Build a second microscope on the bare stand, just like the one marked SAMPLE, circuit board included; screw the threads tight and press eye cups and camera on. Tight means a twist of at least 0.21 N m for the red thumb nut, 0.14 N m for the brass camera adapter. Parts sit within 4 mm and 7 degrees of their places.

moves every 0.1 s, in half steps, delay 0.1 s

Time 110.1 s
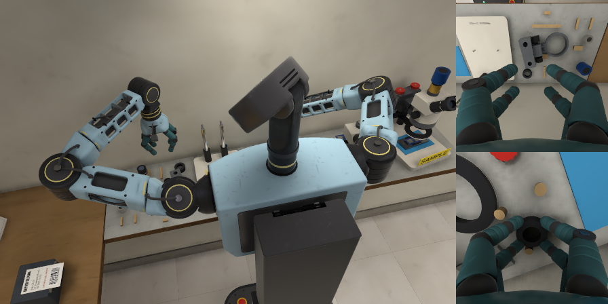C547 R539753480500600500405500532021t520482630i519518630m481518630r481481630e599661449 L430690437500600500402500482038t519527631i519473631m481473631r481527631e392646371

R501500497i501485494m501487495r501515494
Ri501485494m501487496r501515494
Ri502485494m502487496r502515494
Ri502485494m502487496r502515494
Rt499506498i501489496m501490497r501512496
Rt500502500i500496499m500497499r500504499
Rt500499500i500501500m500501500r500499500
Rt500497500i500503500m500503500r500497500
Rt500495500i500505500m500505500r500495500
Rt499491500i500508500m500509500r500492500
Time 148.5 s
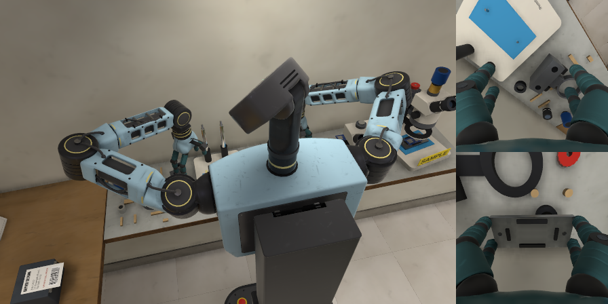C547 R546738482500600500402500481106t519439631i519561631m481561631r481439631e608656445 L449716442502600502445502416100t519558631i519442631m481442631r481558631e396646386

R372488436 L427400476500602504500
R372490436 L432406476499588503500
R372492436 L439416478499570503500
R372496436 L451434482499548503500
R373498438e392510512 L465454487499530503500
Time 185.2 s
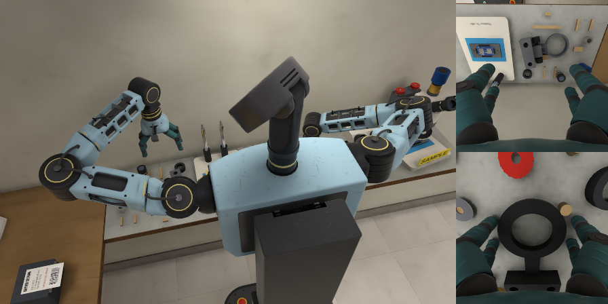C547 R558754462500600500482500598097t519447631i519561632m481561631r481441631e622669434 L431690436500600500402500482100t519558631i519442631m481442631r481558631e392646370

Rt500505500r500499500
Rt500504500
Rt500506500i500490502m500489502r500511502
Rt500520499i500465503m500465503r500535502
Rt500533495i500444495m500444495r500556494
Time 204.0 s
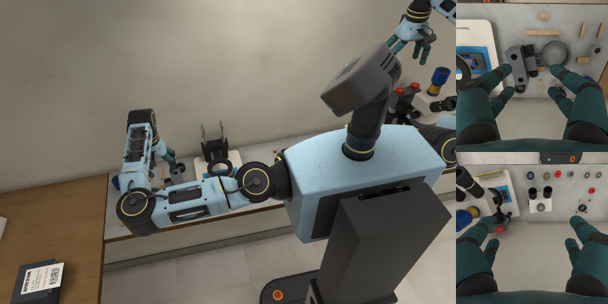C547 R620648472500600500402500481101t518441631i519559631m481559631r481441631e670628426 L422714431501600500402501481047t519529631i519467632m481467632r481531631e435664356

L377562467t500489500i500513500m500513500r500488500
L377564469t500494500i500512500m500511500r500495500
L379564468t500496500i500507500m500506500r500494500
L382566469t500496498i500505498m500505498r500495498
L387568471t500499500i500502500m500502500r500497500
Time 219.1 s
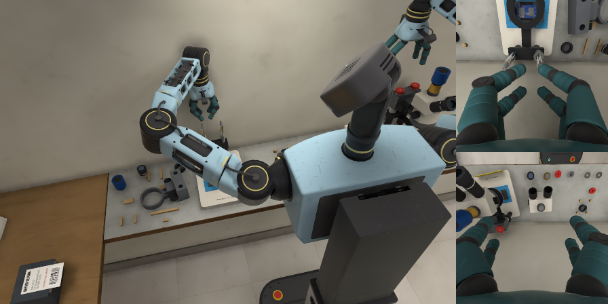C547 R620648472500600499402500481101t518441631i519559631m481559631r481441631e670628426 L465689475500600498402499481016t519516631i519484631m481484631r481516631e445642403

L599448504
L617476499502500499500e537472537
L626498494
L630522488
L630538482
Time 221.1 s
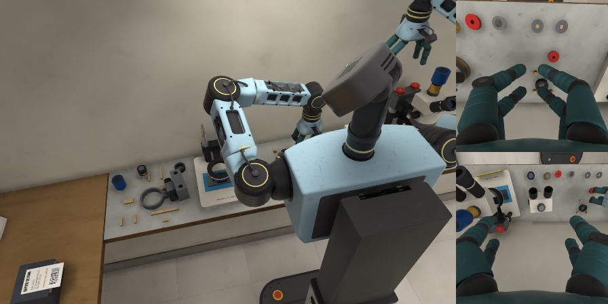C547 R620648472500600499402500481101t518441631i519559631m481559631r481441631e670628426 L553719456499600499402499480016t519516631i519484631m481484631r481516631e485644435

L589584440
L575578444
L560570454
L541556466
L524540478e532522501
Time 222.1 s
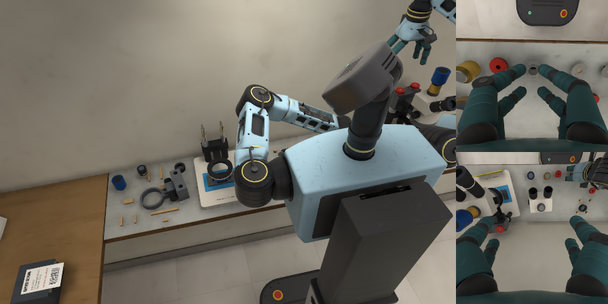C547 R620648472500600500402500481101t518441631i519559631m481559631r481441631e670628426 L576742442500600500402500480016t519516631i519484631m481484631r481516631e506655439

L499498498
L499500498
L497504499
L497514497
L495524498
L497532497
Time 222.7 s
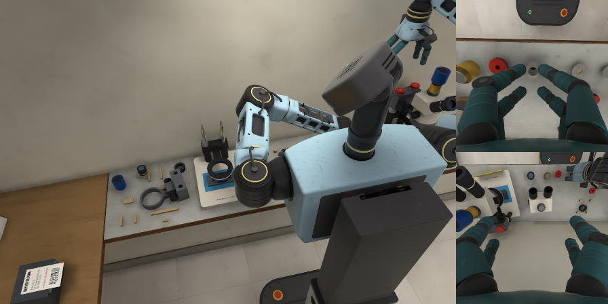C547 R620648472500600499402500481101t518441631i519559631m481559631r481441631e670628426 L576743442500600500402500480016t519516631i519484631m481484631r481516631e506656439

L497536497
L497534497
L497526499
L497516499
hold
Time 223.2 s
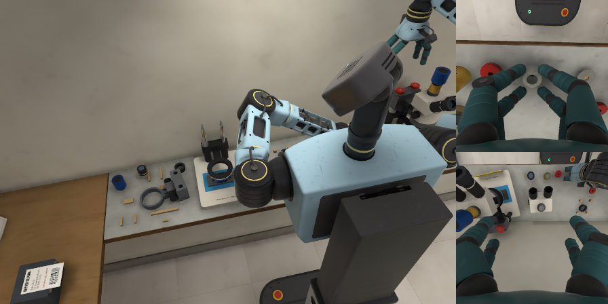C547 R620648472500600499402500481101t518441631i519559631m481559631r481441631e670628426 L575750441500600500402500480016t519516631i519484631m481484631r481516631e507660439

hold
L499500498
Lt500495500i500505500m500504500r500495500
hold
Lt500495500i500505500m500504500r500495500
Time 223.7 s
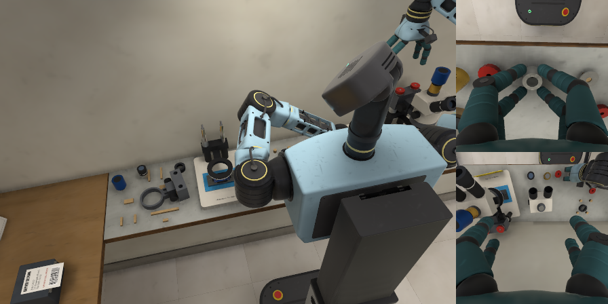C547 R620648472500600499402500481101t518441631i519559631m481559631r481441631e670628426 L575751442500600500402500480014t519515631i519485631m481485631r481515631e508660439

Lt500495500i500505500m500504500r500495500
Lt500495500i500505500m500504500r500495500
Lt500495500i500505500m500504500r500495500
Lt500496500i500505500m500505500r500495500
Lm500505500
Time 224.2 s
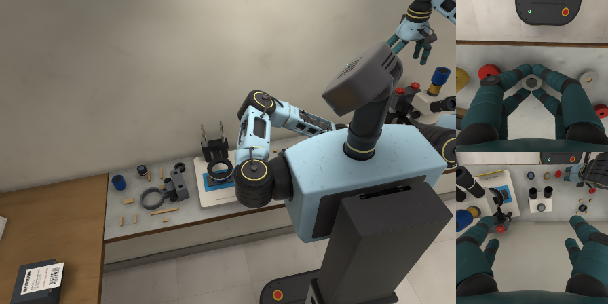C547 R620648472500600499402500481101t518441631i519559631m481559631r481441631e670628426 L575751442500600500402500480000t519507631i519492632m481491631r481507631e508660439

Lt500497499i500504498m500503499r500497499
Lt500493497i500510495m500508496r500491496
Lt500492496i500512494m500510495r500489495
Li500512495r500489495
hold
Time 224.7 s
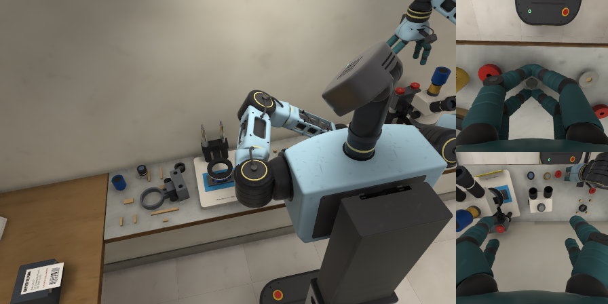C547 R620648472500600499402500481101t518441631i519559631m481559631r481441631e670628426 L575751442500600500402500480000t519503630i519497630m481495630r481504631e508660439

Lt499495498
hold
hold
Li500508496r500493496
Lt499496498i500507496m500506497r500493497
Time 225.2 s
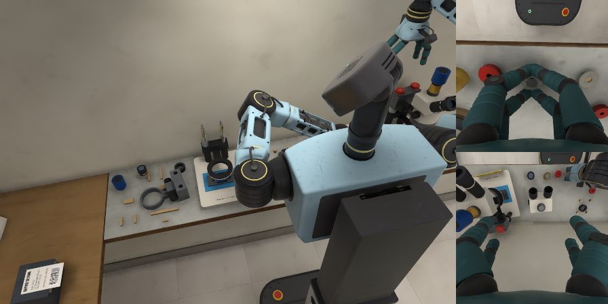C547 R620648472500600499402500481101t518441631i519559631m481559631r481441631e670628426 L575751442500600500402500480000t519503630i519497631m481495630r481503630e508660439

L497500497
Lt499495498i500508496m500507497
Li500509496r500492496
Li500508496
Lt499496498i500507497m500506498r500494497
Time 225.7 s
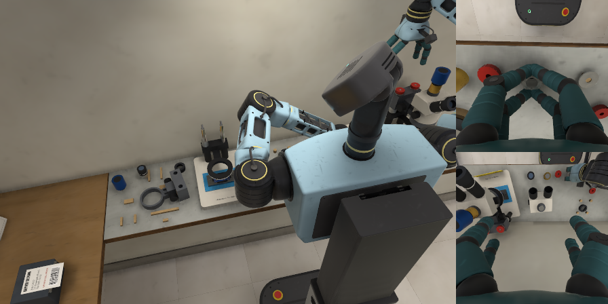C547 R620648472500600499402500481101t518441631i519559631m481559631r481441631e670628426 L575751441500600500402500480000t519503631i519497630m481495630r481503630e507660439

hold
hold
L497490499
L497480499
L497464499
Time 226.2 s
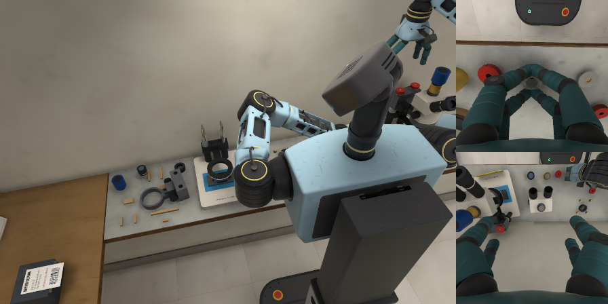C547 R620648472500600499402500481101t518441631i519559631m481559631r481441631e670628426 L575751442500600500402500480000t519503630i519497631m481495630r481503630e507660439

L493454498500502500500
L480438503e472460500
L462426512e450450497
L436418522e427444493
L415414529e410446486
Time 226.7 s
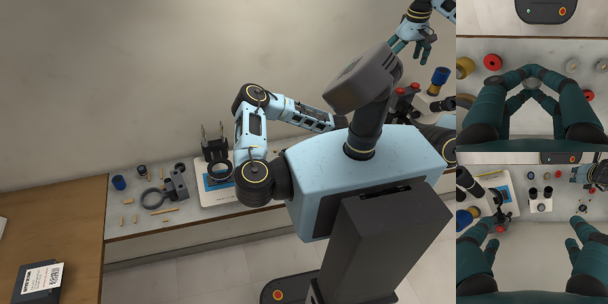C547 R620648472500600499402500481101t518441631i519559631m481559631r481441631e670628426 L573741442500600500402500481000t519503630i519497631m481496630r481503630e503654439

L398416536e398446478
L391420538
L387424540
L385428540
L382432539
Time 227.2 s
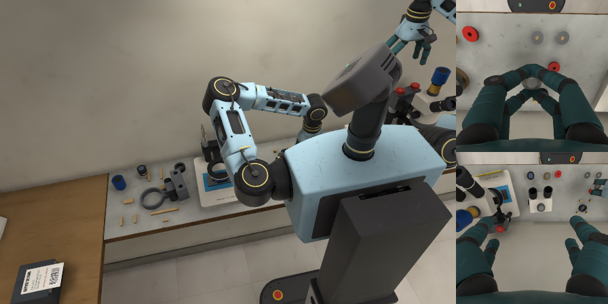C547 R620648472500600499402500481101t518441631i519559631m481559631r481441631e670628426 L551723450501600500402501481000t519503630i519497631m481496630r481503630e483644434

L380434540
L379436543e413480443
L377438543e421486442
L376440544m500505498e429488441
L376442544e439492444
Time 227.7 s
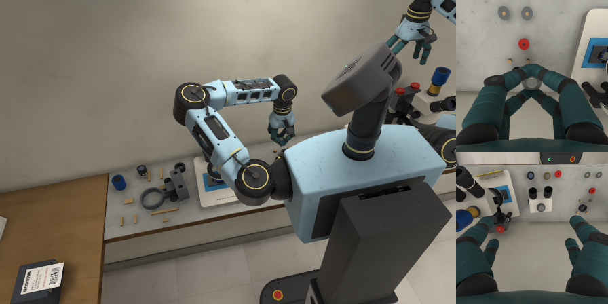C547 R620648472500600499402500481101t518441631i519559631m481559631r481441631e670628426 L530711458501600500402501481000t519503630i519497631m481496630r481503630e463639423

L376442544e446494445
L375444542e454498451
L373446543e463500458
L374450545e469502462
L374456545e476502470
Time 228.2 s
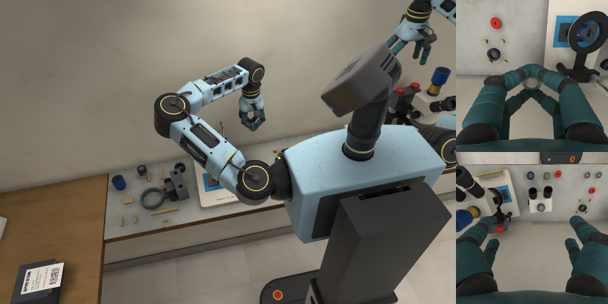C547 R620648472500600499402500481101t518441631i519559631m481559631r481441631e670628426 L505700468501600500402501481000t519502630i519497631m481496630r481503630e452639412

L376462544e481504477
L387472540e488504485
L404486534
L429500522501500502500
L456510514
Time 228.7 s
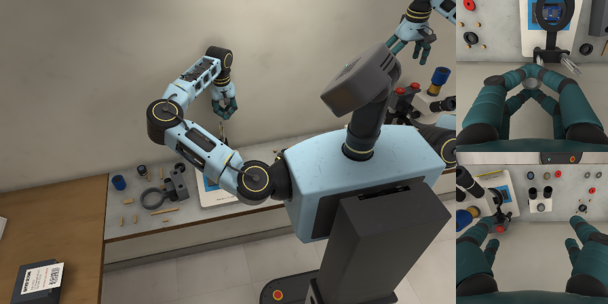C547 R620648472500600500402500481101t518441631i519559631m481559631r481441631e670628426 L482693476501600500402501481000t519502630i519497631m481496630r481503630e448639407

L479510506
L492506501
hold
hold
hold
L501500497
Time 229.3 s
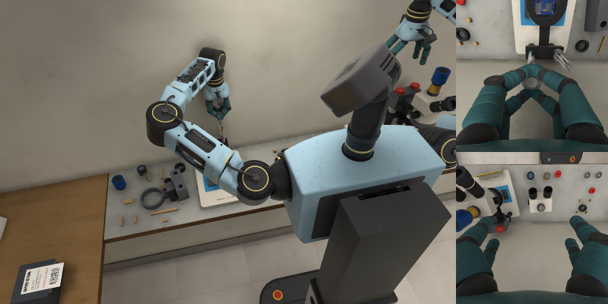C547 R620648472500600500402500481101t518441631i519559631m481559631r481441631e670628426 L476694478500600500402500481000t519502630i519497631m481496630r481503630e447641407

L502504495
L502506495497500499500
L502510493
L502512495
L502514495
L500514496
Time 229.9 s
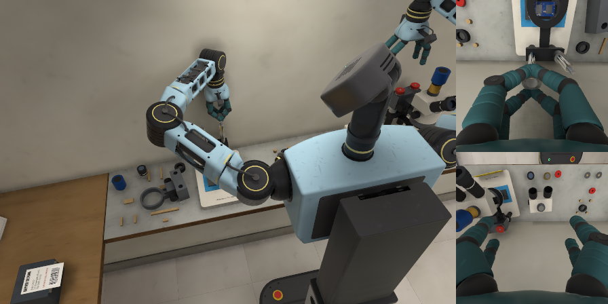C547 R620648472500600499402500481101t518441631i519559631m481559631r481441631e670628426 L476696478501600499402500481000t519502630i519497631m481496630r481503630e447641407

L499512496
L499512498
L499512498
L501514497
L501514497
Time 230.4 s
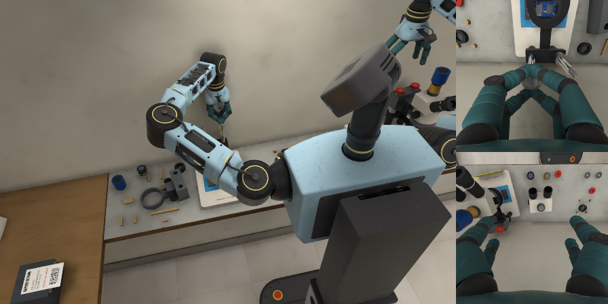C547 R620648472500600500402500481101t518441631i519559631m481559631r481441631e670628426 L476698478501600499402500481000t519502630i519497631m481496630r481503630e447642407

L501514497
L499514498
L499512498
L499510498
L499508498
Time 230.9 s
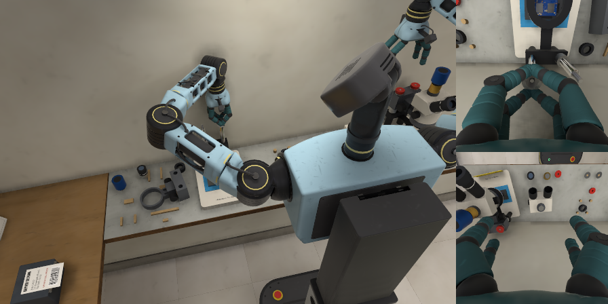C547 R620648472500600500402500481101t518441631i519559631m481559631r481441631e670628426 L476702478501600499402500481000t519502630i519497631m481496630r481503630e447644407

hold
hold
hold
hold
L501504497
L501510497
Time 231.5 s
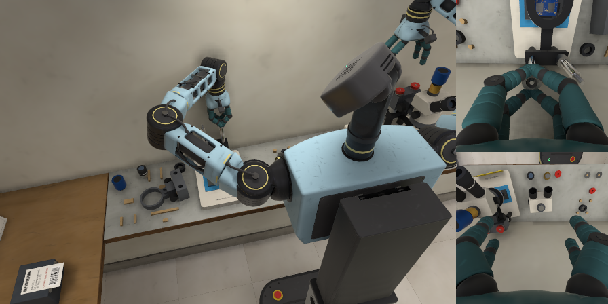C547 R620648472500600500402500481101t518441631i519559631m481559631r481441631e670628426 L476703478501600499402500481000t519502630i519497631m481496630r481503630e447644407

L501520497
L499532498
L499546498e500512504
L499558498e500516506
L501566497e500518506
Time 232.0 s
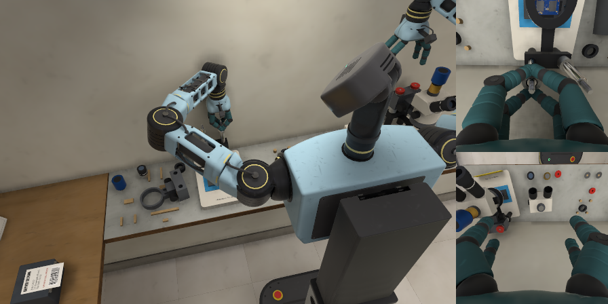C547 R620648472500600500402500481101t518441631i519559631m481559631r481441631e670628426 L476709478501600499402500481000t519502630i519497631m481496630r481503630e447646408

L501568497e503518509
L499560498e503516509
L499548498e503516509
L501534497
L501522497
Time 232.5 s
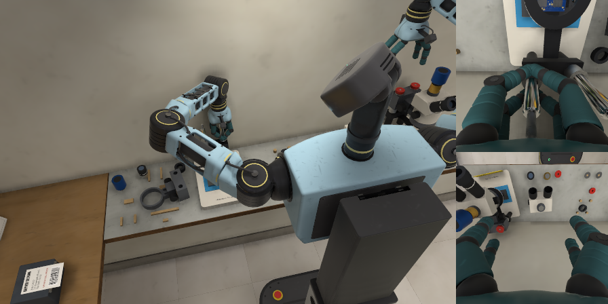C547 R620648472500600499402500481101t518441631i519559631m481559631r481441631e670628426 L476720478501600499402500481000t519502630i519497631m481496630r481503630e447649409

L499512498t499497499i500506497m500504498r500496498
Lt499498499i500504498m500503499r500497499
L499502498i500505498
Lm500503498r500496498
Lt499497499i500506498m500504498r500495498
Li500507497m500505498
L499500498m500505498r500494498
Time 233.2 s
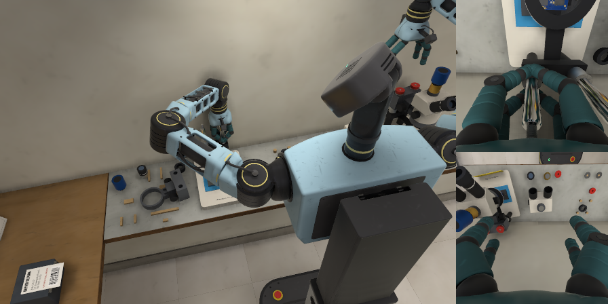C547 R620648472500600500402500481101t518441631i519559631m481559631r481441631e670628426 L476723478501600499402500481000t519503630i519497631m481496630r481503630e447650409

Li500505497m500504498r500496498
Lt499498499i500505498m500503499
hold
Li500504498r500497499
Lt499503500i500498499m500498500r500502500
Lt499510500i500491500m500492500r500509501
L499500498t499512501i500488501m500489501r500512501
Lt500510501i500489501m500490501r500512501
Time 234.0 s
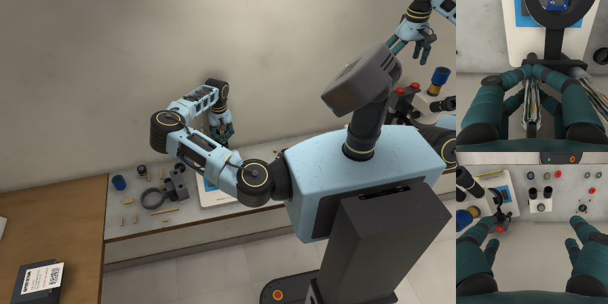C547 R620648472500600500402500481101t518441631i519559631m481559631r481441631e670628426 L476723478501600499402500481000t519507631i519494630m481493630r481505630e447650409

Lt500505500i500493500r500508500
Li500497500m500498500r500503500
hold
Li500501500
Lt500499500
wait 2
L499492498
L501482497
L499462498500502500500
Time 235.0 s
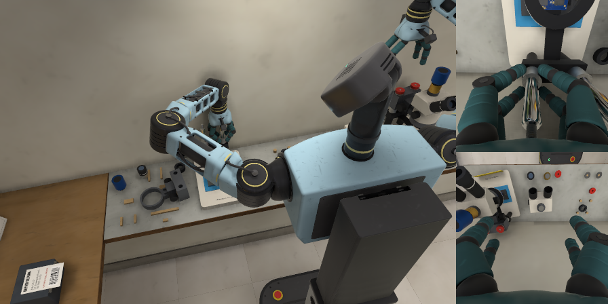C547 R620648472500600500402500481101t518441631i519559631m481559631r481441631e670628426 L476723478501600499402500481015t519515631i519485631m481484631r481516631e447650409

L501440497500506500500
L499420496500512500500
L498406494500518500500
L495394493500524500500e503464490
L493384492500530500500t500506500i500494500m500494500r500505500e505458492
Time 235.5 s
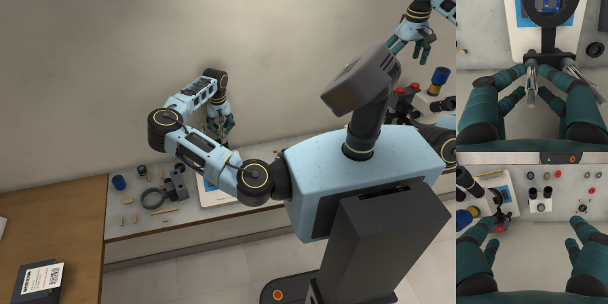C547 R620648472500600499402500481101t518441631i519559631m481559631r481441631e670628426 L476711478501600499401500486015t519515631i519485631m481484631r481516631e446647408

L487378488500538500500t500518500i500482500m500482500r500517500
L481376484500542500500t500529500i500471500m500471500r500528500
L474388476500542500500t500535500i500464500m500465500r500536500
L465406468498542501500t500534499i500464499m500465499r500536499
L455438459498540501500t500522499r500525499
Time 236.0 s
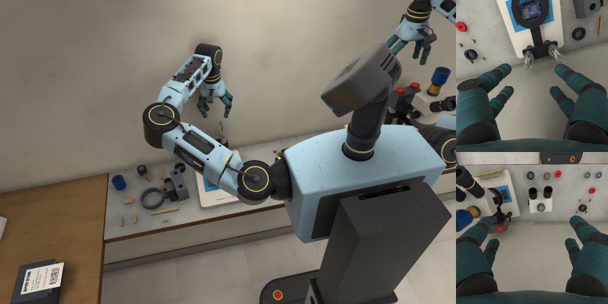C547 R620648472500600499402500481101t518441631i519559631m481559631r481441631e670628426 L474689476501600500400501508058t519538632i519464632m481464632r481535632e446639404

L444470452498538501500
L438506446500540500500
L432536444500544500500
L434560443500548500500e466538438
L438572446501548502500m500499500e471538438
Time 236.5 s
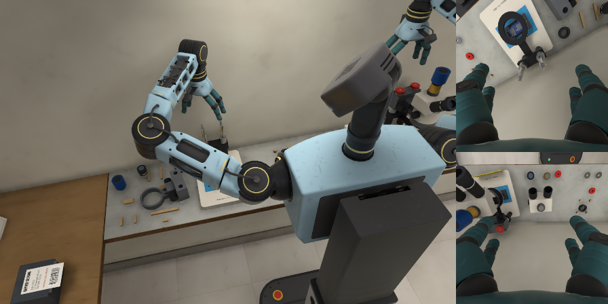C547 R620648472500600499402500481101t518441631i519559631m481559631r481441631e670628426 L463682466501600500408501539112t519566631i519434631m481435631r481566631e441641394

L443580449501548502500e476538441
L445586450500548500500
L446592452500548500500
L446596452500548500500
L445602450500548500500
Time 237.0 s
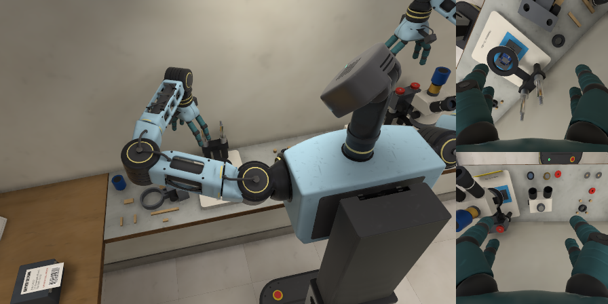C547 R620648472500600499402500481101t518441631i519559631m481559631r481441631e670628426 L451696457500600500424500565112t519566631i519434631m481434631r481566631e435650381

L445608450500546500500
L446610452500542500500
L447608454501538502500
L452596458501530502500
L461582463501522502500
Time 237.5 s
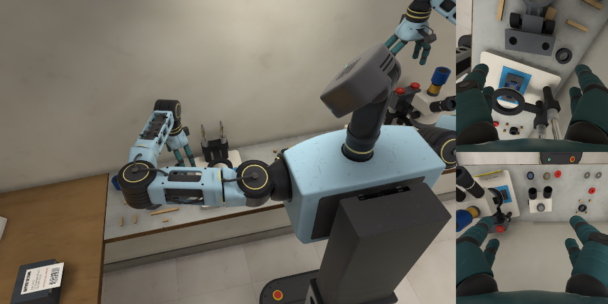C547 R620648472500600500402500481101t518441631i519559631m481559631r481441631e670628426 L439720447501600500451501587112t519566631i519434631m481434631r481566631e434658371

L473560472501514502500
L482540481501508502500
L492520490
L498508494500502500500
hold
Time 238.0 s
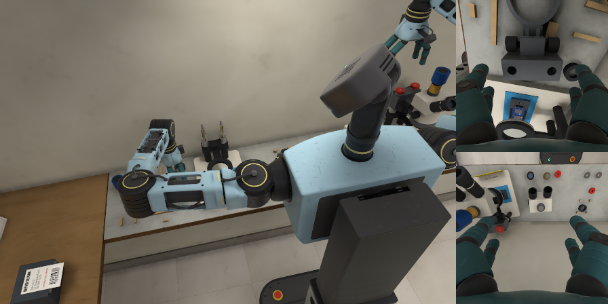C547 R620648472500600500402500481101t518441631i519559631m481559631r481441631e670628426 L433732442500600500461500592112t519566631i519434631m481434631r481566631e434660367

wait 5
L504498499
hold
hold
hold
L502504499
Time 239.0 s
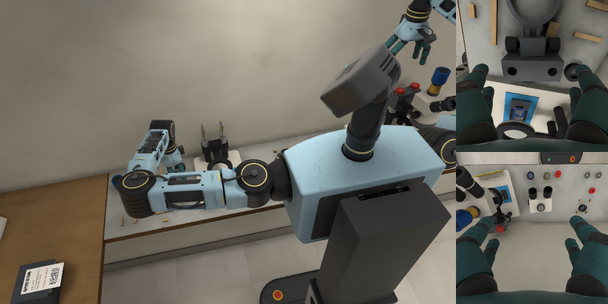C547 R620648472500600500402500481101t518441631i519559631m481559631r481441631e670628426 L433733442500600500462500592112t519566631i519434631m481434631r481566631e434660367

L502512499
L502524499
L502536499
L502544499503502501500
L502546499
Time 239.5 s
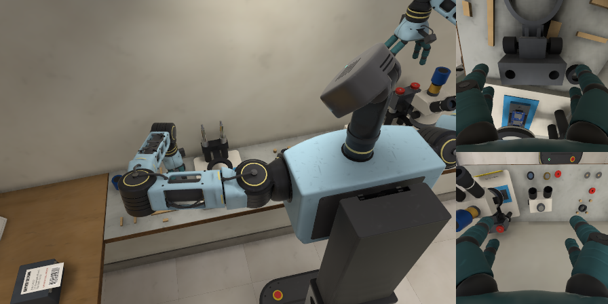C547 R620648472500600500402500481101t518441631i519559631m481559631r481441631e670628426 L433736442500600499462501592112t519566631i519434631m481434631r481566631e434660368

L501536497
L501526497500500500500
L501514497
hold
hold
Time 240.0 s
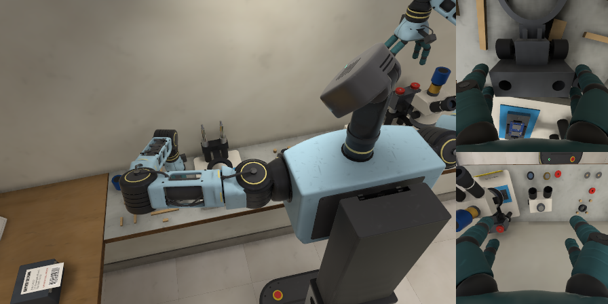C547 R620648472500600500402500481101t518441631i519559631m481559631r481441631e670628426 L433743442500600500462500593112t519566631i519434631m481434631r481566631e434661370

Lt500494500i500505500m500505500r500495500
hold
Lt500495500i500505500m500505500r500496500
Lt500495500i500505500m500505500r500496500
Lt500499500i500505500m500505500r500496500
Lt500499500i500501500m500501500r500499500
Lt500484503i500523504m500522504r500479504
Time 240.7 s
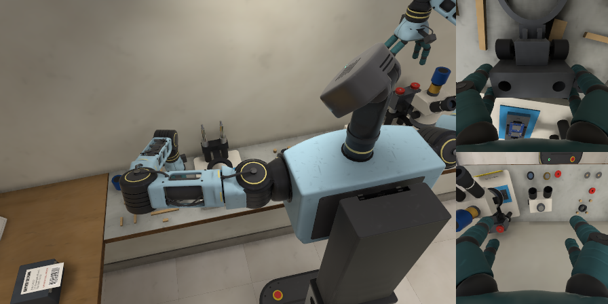C547 R620648472500600500402500481101t518441631i519559631m481559631r481441631e670628426 L433744442500600500462500593104t519559631i519440631m481440631r481560631e434661370

Lt500468502i500546500m500545500r500455501
Lt500457498i500562491m500562491r500438492
Li500562491
hold
L501494497m500561491
L501486497
L501472497
L502458499500498500500
L509440495501488502500
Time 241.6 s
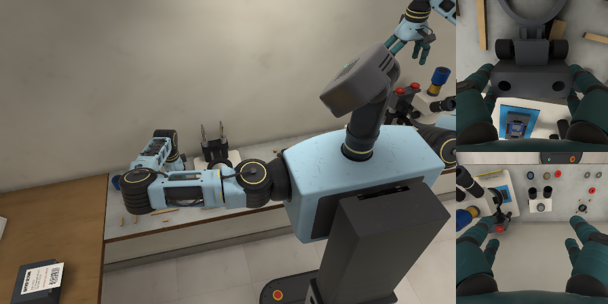C547 R620648472500600499402500481101t518441631i519559631m481559631r481441631e670628426 L433743442500600500462500593098t519556631i519442631m481442631r481557632e434661370

L517418489501476502500
L531400486501456502500
L546386485500434500500
L560382490498414501500
L568382498498400501500
